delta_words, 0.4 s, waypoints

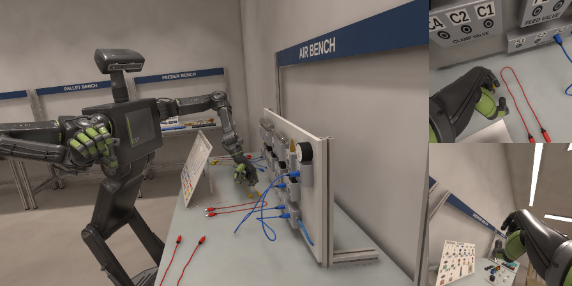R -235 137 525, 72 31 -62, 12 -94 -32, 14, tips 18 26 106, 17 68 108, 6 43 74, -10 40 66, -22 39 60. L 78 479 1036, -33 83 -45, -91 -41 -10, 16, tips 17 -25 106, 17 -69 108, 6 -43 74, -10 -41 66, -21 -39 60. Base. Camera 554, -3 25 97, 99 11 0

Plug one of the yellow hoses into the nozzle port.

R right 0 tipaway 0t500500501m500500500r500500500l500500500 L right 41 down 36 away 49 tipaway 13 cw 13 tipright 19t500500500i500499500m500500501l500500500 B500500500
